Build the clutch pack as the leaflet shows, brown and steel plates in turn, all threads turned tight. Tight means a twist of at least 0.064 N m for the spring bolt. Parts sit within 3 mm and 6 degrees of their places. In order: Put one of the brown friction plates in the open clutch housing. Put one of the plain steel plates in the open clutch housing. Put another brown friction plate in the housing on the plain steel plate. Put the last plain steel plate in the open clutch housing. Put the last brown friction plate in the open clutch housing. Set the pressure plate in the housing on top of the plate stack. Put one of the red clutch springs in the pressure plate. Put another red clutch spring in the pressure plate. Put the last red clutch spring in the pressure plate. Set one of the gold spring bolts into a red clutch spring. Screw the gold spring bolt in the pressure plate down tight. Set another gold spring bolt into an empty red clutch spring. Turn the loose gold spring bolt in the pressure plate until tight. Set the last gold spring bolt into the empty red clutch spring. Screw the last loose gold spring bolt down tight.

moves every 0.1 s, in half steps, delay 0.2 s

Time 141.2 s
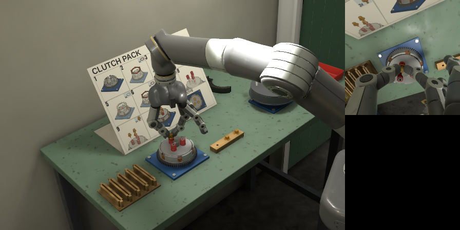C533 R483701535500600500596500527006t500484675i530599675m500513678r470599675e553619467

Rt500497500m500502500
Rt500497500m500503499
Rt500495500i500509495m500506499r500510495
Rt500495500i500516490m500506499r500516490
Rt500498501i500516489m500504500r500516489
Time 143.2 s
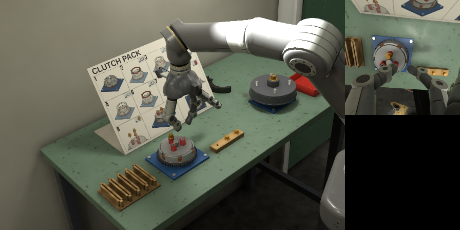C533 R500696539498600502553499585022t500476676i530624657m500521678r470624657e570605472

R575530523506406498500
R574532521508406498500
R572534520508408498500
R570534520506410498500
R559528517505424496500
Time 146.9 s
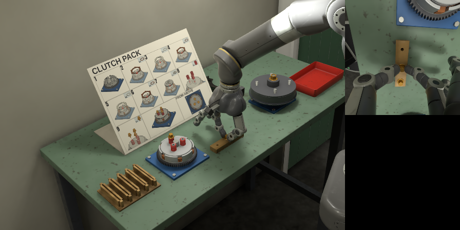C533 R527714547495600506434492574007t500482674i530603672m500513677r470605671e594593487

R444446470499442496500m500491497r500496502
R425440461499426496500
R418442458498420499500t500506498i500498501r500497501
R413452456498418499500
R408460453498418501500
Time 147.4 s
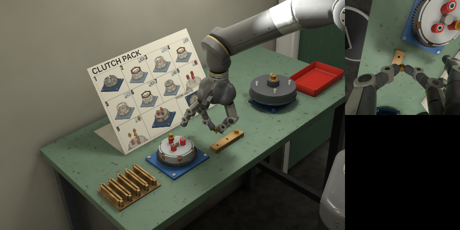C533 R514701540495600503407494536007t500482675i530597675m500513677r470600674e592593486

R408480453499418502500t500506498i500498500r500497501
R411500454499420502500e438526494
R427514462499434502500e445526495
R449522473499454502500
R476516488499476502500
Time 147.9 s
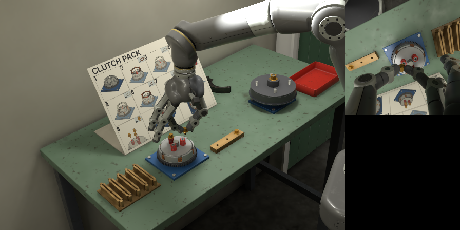C533 R490695527494600498408494461007t500482675i530594676m500513678r470595676e577599485

R493508498501490502500
R500502500501498502500
hold
hold
hold
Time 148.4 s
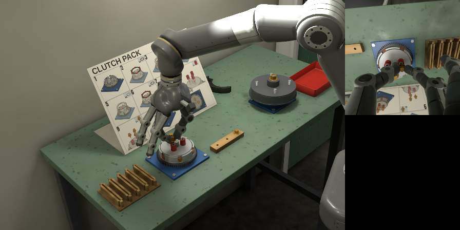C533 R485698524494600496416493446007t500482675i530594676m500513678r470594676e574601485

R500504500
R500508500
R500512500
R500512500
R501510502
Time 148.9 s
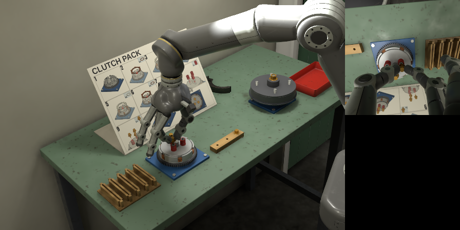C533 R485699524494600496416493447007t500482675i530594676m500513678r470594676e574601485

R500510500
hold
hold
R498504501500522500500t500508497m500489496
R498504501500548500500t500509497
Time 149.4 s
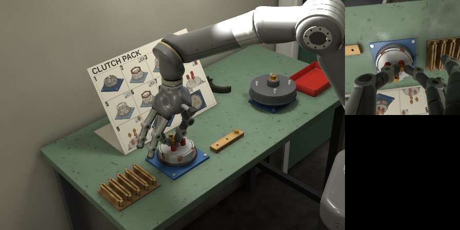C533 R485701524494600497416493447007t500482675i530594676m500513677r470594676e574601485

R498504501501574498500
R498502501501592496500
R498502501499602496500t500508497e482512464
R499504502499604498500t500509497
R501502502499606498500
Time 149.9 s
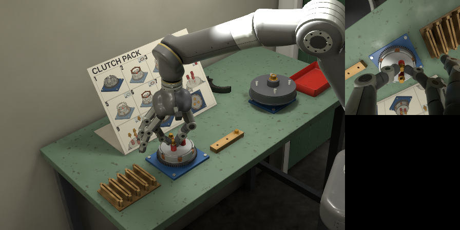C533 R485701524495600501401495515007t500482675i530594676m500513677r470594676e571603479

R501502502499610496500
R499502502497612497500e468526461
R501502502498610499500
R501502502498610499500
R501502502496610499500
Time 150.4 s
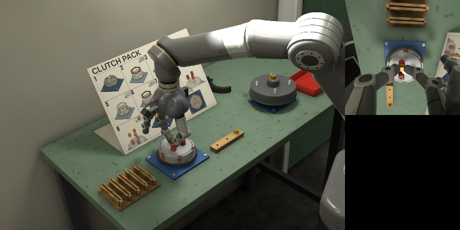C533 R485701525499600503462497592007t500482675i530594676m500513678r470594676e565608470

R502502499496610499500e471534462
R502502499498610501500
R502502499498610501500
R502502499498610501500
R502502499498610501500e465552458
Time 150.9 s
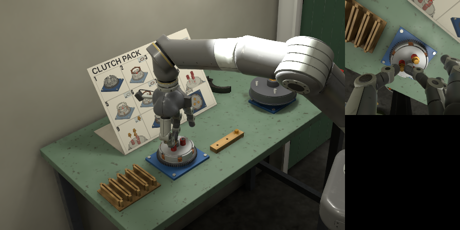C533 R485701525500600501553500585007t500483675i530594676m500513678r470594676e558617460

R499502498500610500500
R499502498499610498500
R499502498500610500500
R499502498500610500500
R499502498500610500500
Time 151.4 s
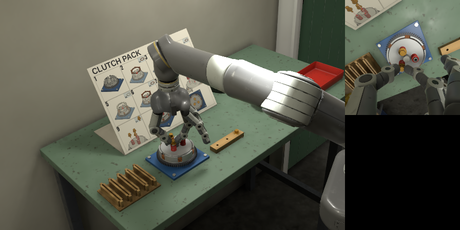C533 R485701525500600500600500497007t500482675i530594676m500513678r470594676e549632449

R498502501498608501500
R498502499500608500500
R498502499500610500500
R498502501500608500500t500510496m500488496
R498502501500576500500
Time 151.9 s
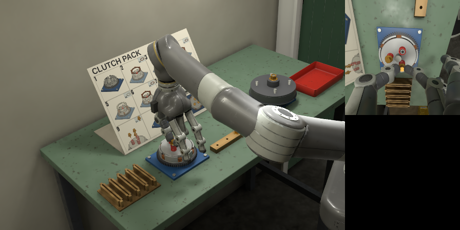C533 R485701524500600500538500407007t500483675i530594676m500513678r470594676e541650444

R498502501500532500500
hold
hold
R500504500500494500500t500507497m500492497
R500504500500490500500t500502499m500498499
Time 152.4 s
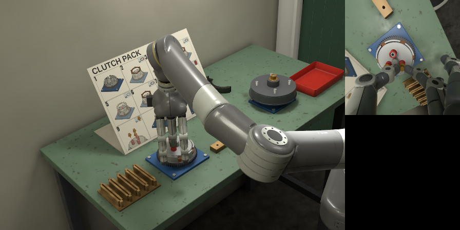C533 R485701524500600500504500400007t500483675i530594676m500513678r470594676e538656445

R498502501500478500500t500499500m500501500
R500502500500462500500t500498500m500503500
R500502500500430500500t500496500m500503500
R500502500500400500500m500503500
R502500501501388502500t500497500i500502499m500503500r500502499e529436507
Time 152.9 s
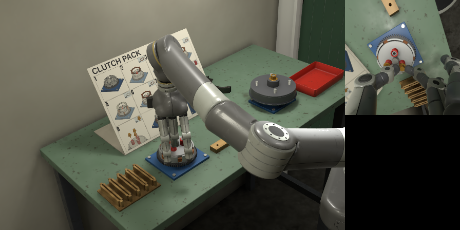C533 R485701524500600500536500407012t500481675i530594676m500516678r470594676e540650445

R502498501501386502500t500499500
R501498502500386500500t500501500i500512494m500502500r500512494
R501498502500388500500t500501500i500520489r500520489
R501500502501388502500i500517490r500520488
R500500500501388502500t500500501i500514491r500516489
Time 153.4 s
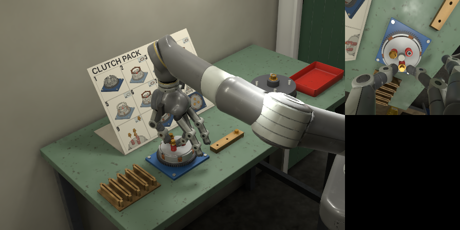C533 R485701525500600499597499477017t500479675i530602673m500519678r470602673e549631450

R500498500502388499500i500511492r500510492
R498498501502388499500t500499500i500509493r500506495e530454535
R500498500500386500500r500503497
R501500502498388501500r500502498
R501500502498388501500i500501499
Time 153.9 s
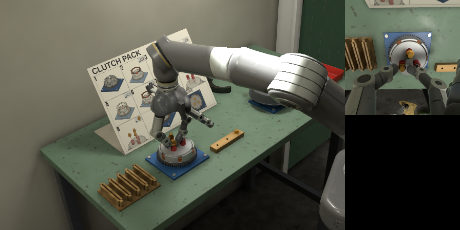C533 R485701525501600500565499576018t500478676i530623659m500520678r470623658e558617460

R498500501501388502500r500504496e525470537
R498498499501386502500
R498502501500386500500
R499502502500388500500
R500500500500388500500m500502501r500503497e515484531
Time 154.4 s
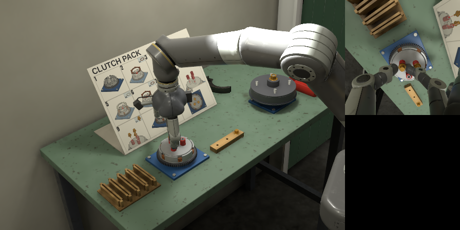C533 R485701525500600500463500593016t500478676i530624657m500518677r470622659e565608472

R499498498500390500500m500501500
R499500498500392500500
R502500499500394500500r500505496
R501498498500394500500
R499500498500394500500r500503497e508494521
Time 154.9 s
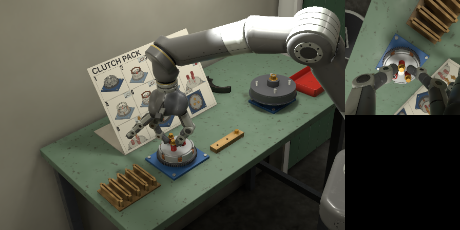C533 R485701525500600501400500503019t500478676i530624657m500520678r470622659e569604481

R500500500500396500500
R500500500500424500500
R501498502500468500500
R500500500
hold
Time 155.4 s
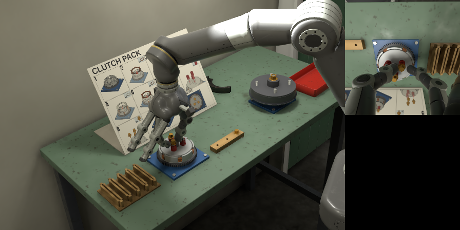C533 R485701524499600500425500434019t500478676i530624657m500520678r470625656e571602486

hold
R500498500500504500500t500504500m500496500
R500498500500506500500
R500498500500516500500t500504500m500496500
R500500500500528500500t500499500m500496500
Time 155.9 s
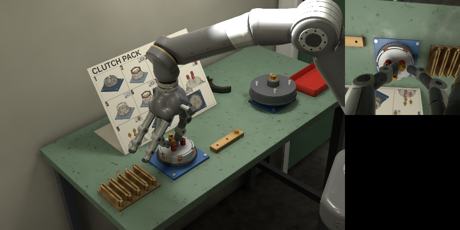C533 R485701524500600501424500435014t500480676i530624657m500518678r470625656e571602486

R500500500500552500500m500496500
R500500500500582500500m500496500
R501500502500600500500t500501500m500499500e486510473
R501502502500606500500t500506498i500497502m500494497r500497503
R501502502500606500500t500509497i500493506m500488495r500493506
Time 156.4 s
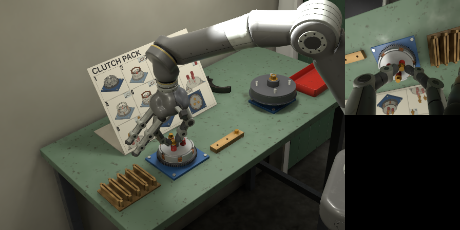C533 R485701524500600501402500480012t500479676i530624657m500514678r470625656e569604482

R502500501500606500500t500510496i500493506m500486494r500493506
R502500501500608500500i500492506r500492506e483514467
R502500501500610500500i500492506r500492506
R502500499500614500500i500492506r500492506
R502500499500614500500i500492505r500492505e479524462
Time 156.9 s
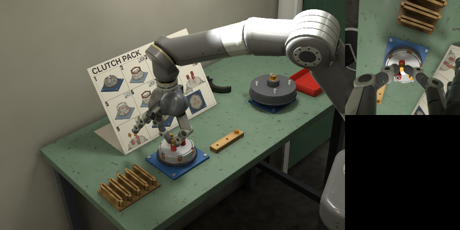C533 R485701525500600501433500574007t500482675i530615665m500512677r470616664e565607473

R502500499500612500500i500492505r500492505
R502500499500612500500i500492504r500492505
R502500499498612501500i500492504r500492505e471536456
R499500498500612500500i500493504r500493504
R499500498500612500500i500493503
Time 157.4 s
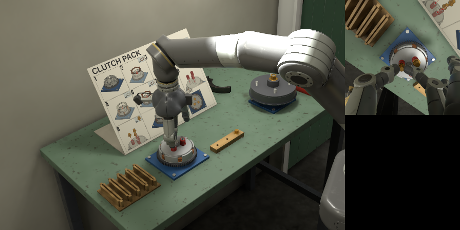C533 R485701525500600500535500594007t500482675i530603672m500512677r470604672e559615462

R499502498500614500500
R499502498500614500500
R499500498500612500500
R500502500498612501500
R498502501498612501500e461570473
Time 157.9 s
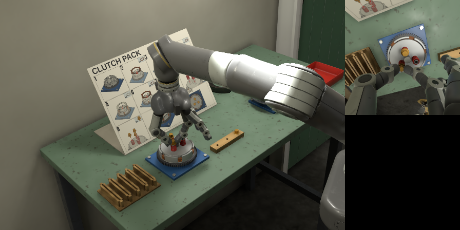C533 R485701525500600500599500513007t500482675i530595676m500512677r470599675e551628451

R498500501500612500500
R498502501500614500500
R498502501500614500500
R498502501499614498500
R498502501498598501500
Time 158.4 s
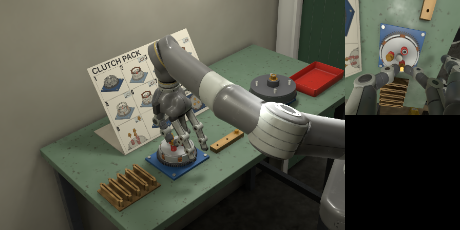C533 R485701524499600500558501418007t500482675i530595676m500512677r470599675e542648444

R499502502498554501500
R499502502500516500500
hold
hold
R501502502499494498500t500505498m500492497r500499500
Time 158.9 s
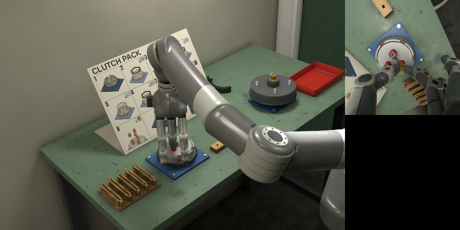C533 R485701524499600501504501400007t500482675i530595676m500512677r470599675e538657444

R501502502499490498500t500501500m500498500r500499500
R501502502500478500500t500499500m500501500r500501500
R501502502500462500500t500498500m500502500r500501500
R501502502500430500500t500498500m500502500
R501500502500402500500t500498500
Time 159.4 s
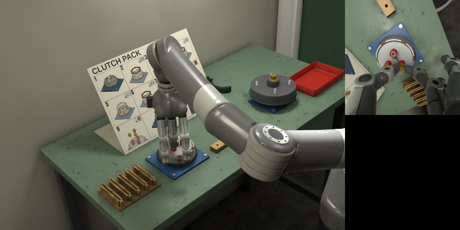C533 R485701524500600500516500401010t500481675i530595676m500514678r470599675e539653444

R502498501500390500500
R502500501500386500500
R501500502500386500500t500502499m500500499
R501498502500388500500
R501498502500388500500t500502500e533442528
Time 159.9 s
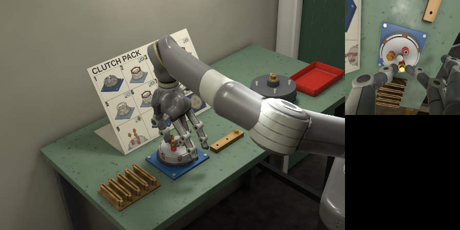C533 R485701524500600499590500457014t500479675i530595676m500516678r470599675e548634448

R501500502501386502500t500501500
R500500500501388502500
R500498500500388500500
R499498502500388500500
R499500502500388500500e526462541
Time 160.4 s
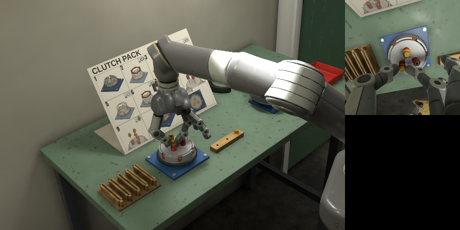C533 R485701525500600500580500560012t500480675i530595676m500516677r470599675e557618459

R500500500500388500500
R500500500500388500500
R500498500500386500500
R500498500500386500500m500500501e520478536
R498500499498388501500
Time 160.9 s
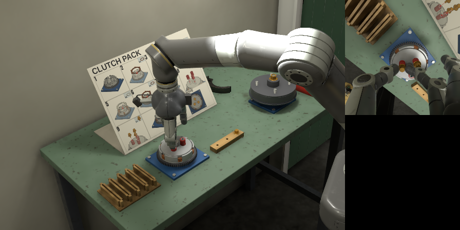C533 R485701525501600500474500596011t500480675i530595676m500515676r470599675e564609471

R499500498498388501500
R501500502500390500500
R500500500500392500500e513488523
R499500498500392500500
R499500498500392500500
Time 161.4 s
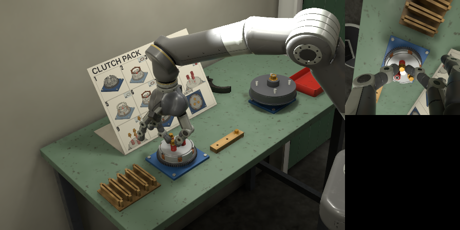C533 R485701525500600500406500534012t500480675i530595676m500516677r470599675e568605480

R500500500500394500500
R500500500500396500500
R500500500500424500500
R500498500500468500500
R500498500500494500500
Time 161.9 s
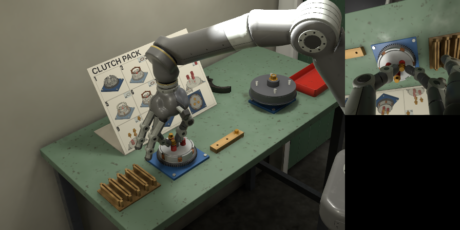C533 R485701524500600501420500439012t500480675i530595676m500516677r470599675e571602486

hold
Rt500498501i500508496m500501501r500506496
R500500500500504500500i500530481m500496501r500526482
R500500500500508500500
R500500500500516500500m500494500e495504491
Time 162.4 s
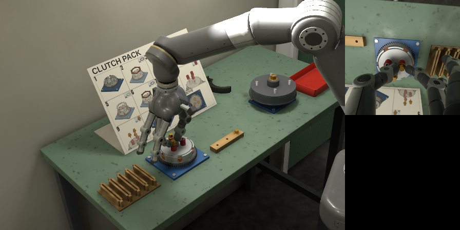C533 R485701524500600501425500434013t500479676i530606670m500515678r470608670e571602486

R501500502500528500500t500502499i500505496m500496498r500504496
R501502502500552500500t500505498i500497502m500493496r500499501
R501502502500582500500i500494505r500496503
R501502502500598500500t500505499i500494505m500493497r500493505
R502500501500606500500i500492506m500492497r500494505e486510473
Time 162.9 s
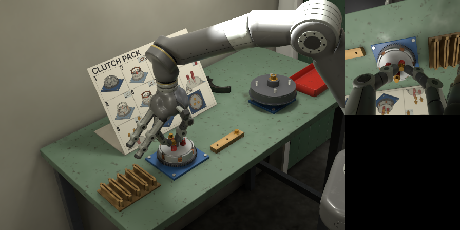C533 R484701524500600500404500471009t500480675i530620661m500512678r470622659e570603483

R502500501500608500500t500505499i500493505m500491497r500492506
R502502499500608500500t500505498i500493505m500490496r500492506
R502500499500608500500t500506498i500492505m500489496r500493505
R502502499500610500500i500492505m500487495r500493504e480518464
R502502499500612500500t500507497i500493504m500486494r500494504
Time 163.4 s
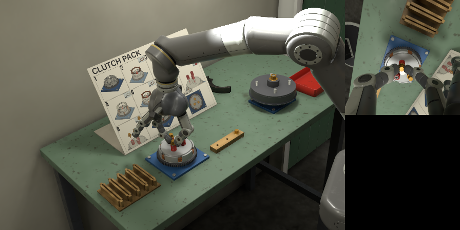C533 R485701525500600501426500567008t500481675i530610668m500512678r470611668e567606476

R502502499500612500500t500508497i500493504m500485494r500493504
R502502499498614501500i500493504m500486494r500493504e477526461
R500502500500614500500i500493503
R499502498499612498500i500495502r500495502
R499502498500612500500
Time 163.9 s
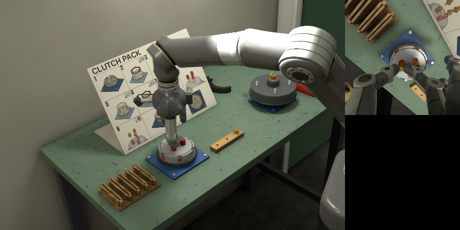C533 R485701525500600500535500594007t500481675i530597675m500512677r470600674e561613465

R499502498500614500500i500498501r500496502e469544455
R499502498500612500500
R499502498500612500500
R499502498498614501500
R498502501500614500500e464566466
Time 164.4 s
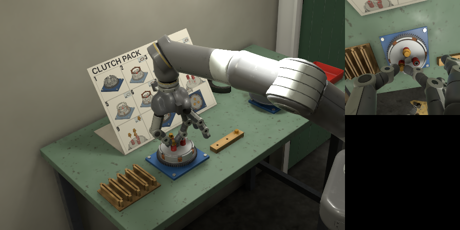C533 R486701525500600500597500524007t500481675i530595676m500512677r470596676e553625453

R498502501500612500500
R498502501500612500500
R498502501500612500500
R498502501500612500500
R499502502500614500500
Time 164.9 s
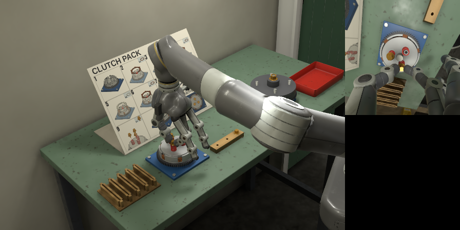C533 R485701524500600500566500425007t500482675i530595676m500512677r470595676e544643445

R499502502500600500500
R499502502500556500500
hold
hold
R501502502500494500500t500507497m500488495r500499500
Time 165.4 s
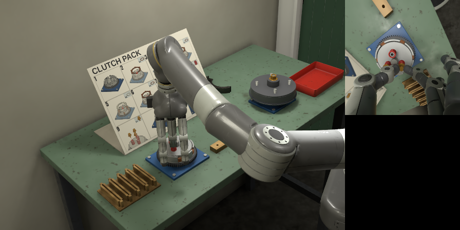C533 R485701524499600500504500400007t500481675i530595676m500512677r470595676e539655444

R501500502500488500500t500503499m500495498
R501500502500478500500t500499500m500501500r500501500
R501502502500464500500t500498500m500502500r500501500
R501502502500432500500t500497500m500502500
R501500504500400500500m500502500
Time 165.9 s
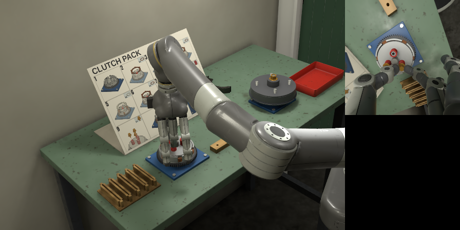C533 R485701524499600500520500402010t500480675i530595676m500514678r470596676e540652444

R503500503500388500500e528434513
R502500501500386500500t500500499
R500500500502386499500t500502500
R501498502502388499500
R501498502500388500500m500499499
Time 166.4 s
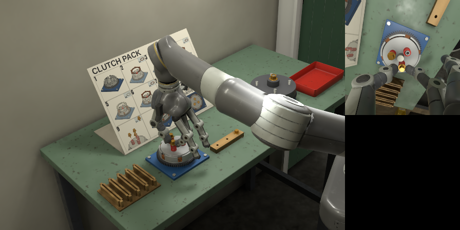C533 R485701524500600499594500467014t500479675i530595676m500516678r470596676e548634448

R501498502500388500500
R501500502501388502500
R500500500500388500500e529452538
R498498501500388500500
R498500501500386500500m500500501
